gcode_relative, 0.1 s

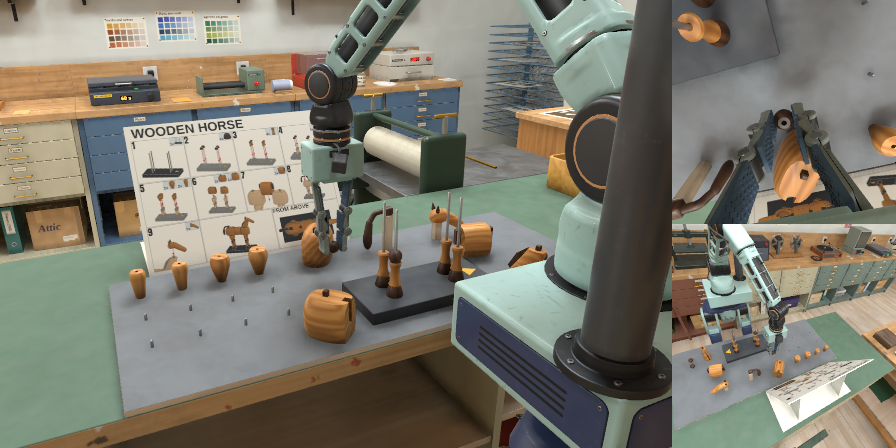R 510 130 84, 0 1 -100, 0 100 1, 21. Base. Camera -340 495 479, 85 -37 -37, -41 -91 -2

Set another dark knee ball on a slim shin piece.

G91 G1 X-10.0 Y-4.8 Z19.6 A0.0 B0.0 C0.0 S13.4
